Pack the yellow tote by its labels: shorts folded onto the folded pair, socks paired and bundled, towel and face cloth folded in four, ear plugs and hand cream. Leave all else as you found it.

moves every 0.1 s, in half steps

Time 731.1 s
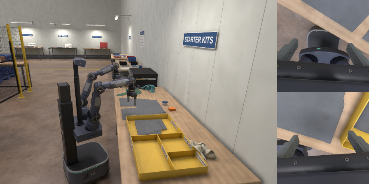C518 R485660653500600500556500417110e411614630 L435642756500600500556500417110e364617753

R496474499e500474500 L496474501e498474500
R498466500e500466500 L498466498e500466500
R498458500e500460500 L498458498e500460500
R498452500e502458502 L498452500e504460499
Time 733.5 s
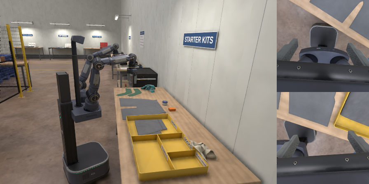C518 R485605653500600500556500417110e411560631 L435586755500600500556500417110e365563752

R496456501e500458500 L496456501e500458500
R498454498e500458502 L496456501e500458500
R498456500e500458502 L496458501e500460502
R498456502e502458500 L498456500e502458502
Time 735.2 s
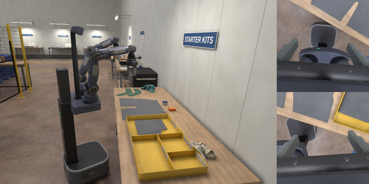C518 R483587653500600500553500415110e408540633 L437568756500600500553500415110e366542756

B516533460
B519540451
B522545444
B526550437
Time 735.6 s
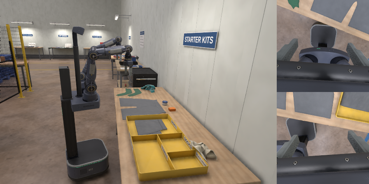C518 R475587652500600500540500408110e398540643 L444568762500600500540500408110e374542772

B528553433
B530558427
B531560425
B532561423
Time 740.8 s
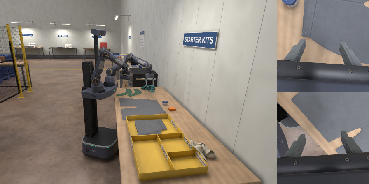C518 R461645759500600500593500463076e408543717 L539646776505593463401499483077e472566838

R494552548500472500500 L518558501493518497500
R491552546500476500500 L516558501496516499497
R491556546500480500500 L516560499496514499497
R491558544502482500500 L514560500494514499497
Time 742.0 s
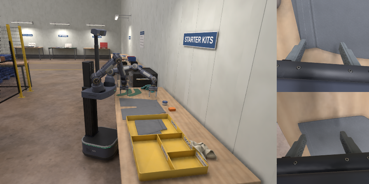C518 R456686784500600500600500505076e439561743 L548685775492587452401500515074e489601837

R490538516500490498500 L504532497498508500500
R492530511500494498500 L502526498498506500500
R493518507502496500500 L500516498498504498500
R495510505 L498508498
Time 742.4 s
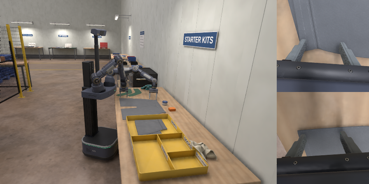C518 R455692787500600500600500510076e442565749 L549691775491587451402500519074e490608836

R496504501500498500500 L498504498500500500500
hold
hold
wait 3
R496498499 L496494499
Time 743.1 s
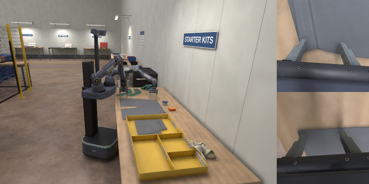C518 R455692787500600500599500510076e442566750 L549691775490587451402500519074e491609836

hold
hold
hold
R498502498 L496502499
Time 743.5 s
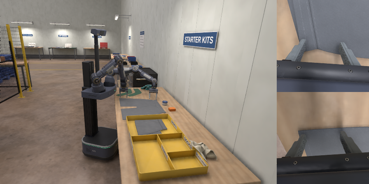C518 R454692787500600500599500510076e442566750 L549691775490587451402500519074e490608836

R498504498 L496504499
R498506498 L498506500
R498508500 L498508500
R498510500 L498508500
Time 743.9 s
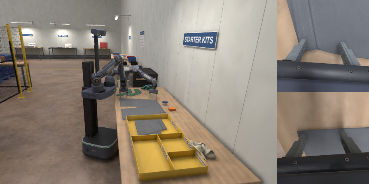C518 R454694787500600500599500510076e443567751 L549693775490587451402500519074e491609836

R498510500 L498508500
R498506498 L498506498
R498506498 L496506499
hold
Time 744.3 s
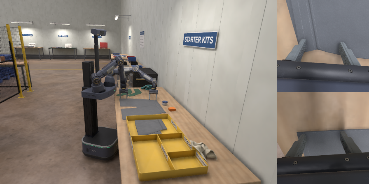C518 R454696787500600500599500510076e444568752 L549694775490587451402500519074e491610835

hold
L498498498
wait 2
R498500498 L498500498
R498502498 L498502498
hold
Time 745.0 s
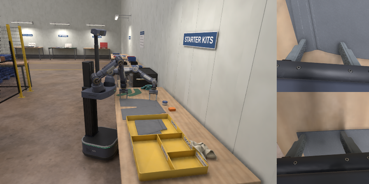C518 R454696787500600500599500510076e444568752 L549695775490587451402500519074e491611835

hold
hold
R498502500 L498500500
L498502500
R498502498
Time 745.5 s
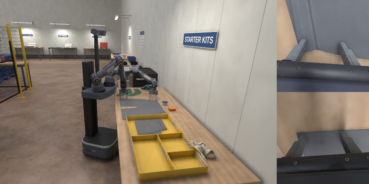C518 R454697787500600500599500510076e444568752 L549695775490587451402500519074e491611835

hold
hold
R498502500500500500490 L496500499500500500492
R498502500500500500490
R498502498500500500490
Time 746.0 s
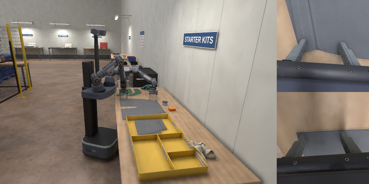C518 R454697787500600499599500510072e444569752 L549695775491586451402500519072e491611835

L498502500
R498502498500500500503
L496500499500500500503
R498502500500500500496 L496500499500500500495
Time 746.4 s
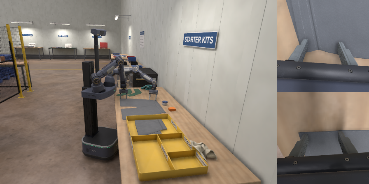C518 R454697787500600499599500510066e444569752 L549695775491586450402501519066e491611836

R500502500 L494502501
R502502500502500500490 L492502501502500502490
R504502499 L490500502
R506502499500500500490 L490500500500500500490
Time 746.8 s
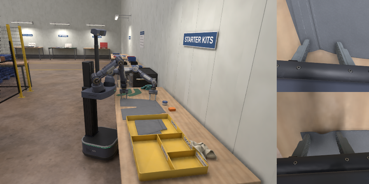C518 R456697787500600500599500510056e444569752 L548695775491587451402500519056e491610836

R504502499500500500490 L490502502500500500490
R506502499500500500490 L488502502500500502490
R506502499500500500496 L488500502502500502490
R506502501500500498490 L488500500502500500490
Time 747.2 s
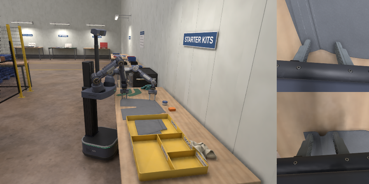C518 R457697787500600500599500510038e445570751 L547695775491587451402500519048e491609837

R504502501 L490502500500500500490
R504502501500500500494 L490502502500500502490
R506502499 L490500502500500502490
R506502499502500500494 L488500502500500500490
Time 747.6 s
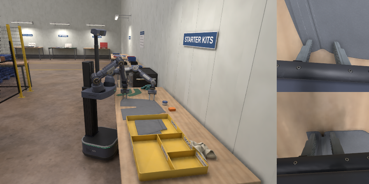C518 R459697787500600499599500510025e445570751 L545695775490586451402500519040e490608838

R504502501 L488502502
R504502501500500500493 L490502502502500500490
R506502499 L490500502502500502490
R504502499500500500494 L490500502500500502490
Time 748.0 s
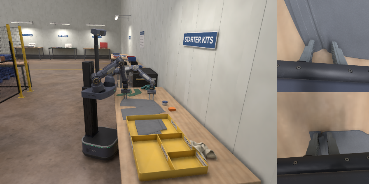C518 R460697788500600500599500510013e446571750 L544695776491587451402500519032e490606839

R504502499 L490502502
R504502499500500500494 L490502502500500500490
R506502501500500500494 L488500500500500500490
R506504501 L488500500500502500490
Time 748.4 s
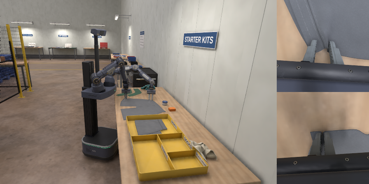C518 R462697788499600499599501510007e447571749 L542695776491586450402500519024e490605841

R506502501 L488502502
R506502499 L490502502502500502491
L492500501502500502491
L494502499500500500491
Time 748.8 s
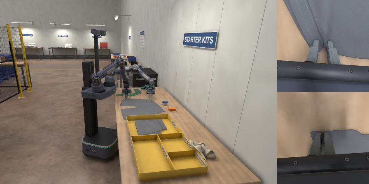C518 R463697788499600499599501510007e447572749 L541695776490586451402500519018e490604841

L496502499500500500500
L496500501500500500492
hold
hold
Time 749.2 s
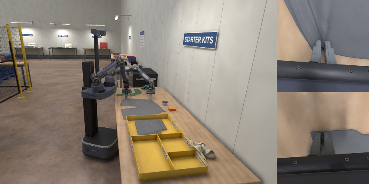C518 R463697788499600499599501510007e447572749 L541695776491586450402500519007e490604842

L498502498
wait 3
R500498498 L498498498
R500492498 L498496498502500500500
R499482496 L498490498
R497470494 L498484498502498500500
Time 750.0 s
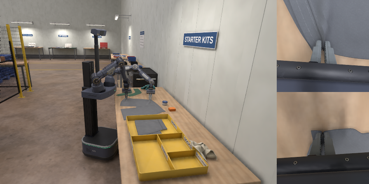C518 R463695788499600499599501510007e446571748 L541694776491587451402500519007e489603842

R497460492 L498476498502496500495
R498454490 L497472496502496500500
R500450488500498498500 L497472494502496500500
R500446488 L499472494504496499500
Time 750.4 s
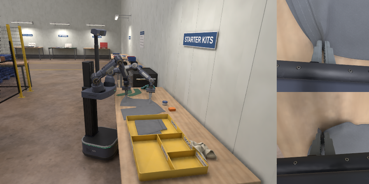C518 R463685786500600499599500511007e442565742 L541689776492587452401500516004e488598841

R500448486 L497472496
R499450484500498502500 L497472494502498500500
R501450482 L499472492502496500500
R501452482 L499472492504494499500
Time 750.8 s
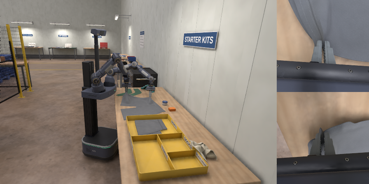C518 R464674782500600500599500512007e437559735 L541684774493588454401500514004e487594840

R501452480 L500472490
R501452480 L500474488502496500500
R502454477500498500500 L500474488502494500500
R504454475 L500474488502496500500
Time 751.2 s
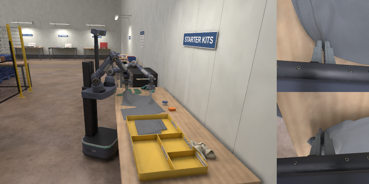C518 R465663778500600500599500513007e431554728 L541678772495589455400500510004e486590838

R503456471 L502476486504496499500
R503456471 L502476486504496499500
R503458471 L499476484502496498500
R503460471 L500478486502494500500
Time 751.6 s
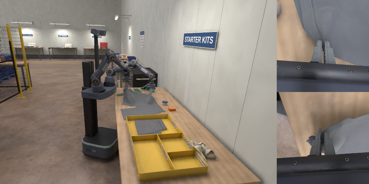C518 R466654772500600500599500513007e424550722 L542673769497590457400500507004e485587835

R505460467500498500500 L502478486502494500500
R504462465 L501478484504496499500
R504464463 L501478484504496499500
R504462461 L501478484502496500500
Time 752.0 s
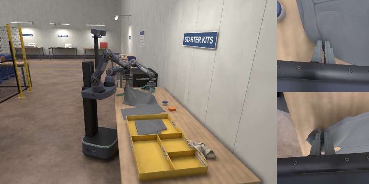C518 R467645764500600500599500514007e418548717 L542668765499591459400500503004e484584831

R505464459 L501480484502494500500
R507464456 L501482482502494500500
R505468457498498500500 L501482482504496499500
R505470459 L499484484502496500500
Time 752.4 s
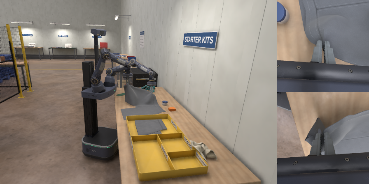C518 R469638754500600500599500515007e411546712 L543664762500592461400500499004e483583827

R506476465 L500486486502496500500
R503482471 L500488490
R501488480 L499492492502498500500
R500492488 L499496496
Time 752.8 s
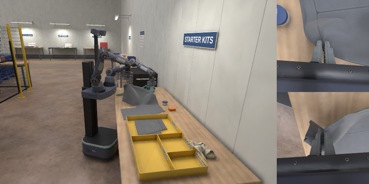C518 R470634748500600500599500515007e408546710 L543662759501593463400500497004e482583825

R499494496
hold
R498498500
hold
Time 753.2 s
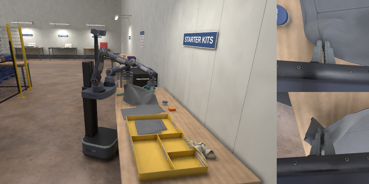C518 R470633747500600500599500515007e408546710 L544662759501593463400500497004e482583824

hold
hold
hold
L498498502
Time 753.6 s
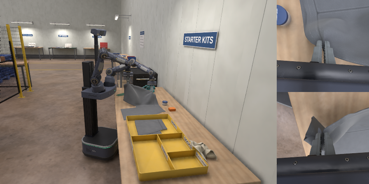C518 R470633747500600499599500515007e408546710 L544662759501593463400500497004e482583824

hold
hold
hold
hold
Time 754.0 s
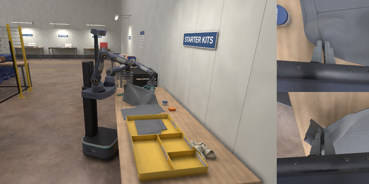C518 R470633747500600499599500515007e408546710 L544662759501593463400500497004e482583824

hold
hold
hold
hold
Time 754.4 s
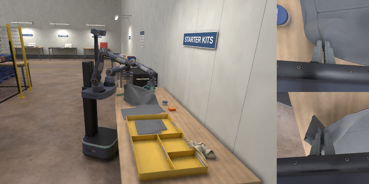C518 R470633747500600499599500515007e408546710 L544662759501593463400500497004e482583824

hold
hold
hold
B502495500
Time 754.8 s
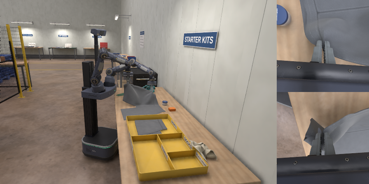C518 R470633747500600499599500515007e408546710 L544662759501593463400500497004e482583824

B507485500
B513474500
B518463500
B522454500
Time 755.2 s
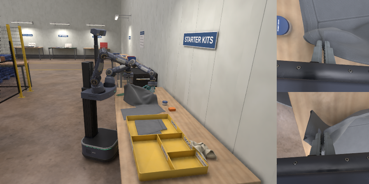C518 R472633736500600499599501515007e410546698 L546662748501593462400500497004e484583812

B525448500
B526445500
B526446500
B525447500
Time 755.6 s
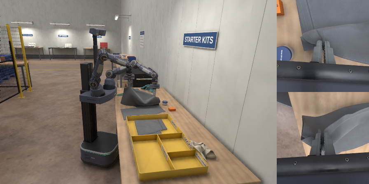C518 R476633709500600499599500515007e414546672 L549662721501593463400500497004e488583787

B522454499
B519461500
B513473500
B508484500
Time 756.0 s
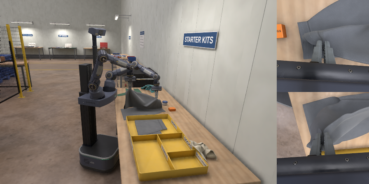C518 R479633690500600500599500515007e416546653 L552662702501593463400500497004e491583768

hold
hold
hold
hold
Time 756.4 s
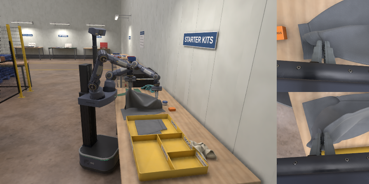C518 R479633690500600499599500515007e417546652 L553662701501593463400500497004e491583767

hold
hold
hold
hold
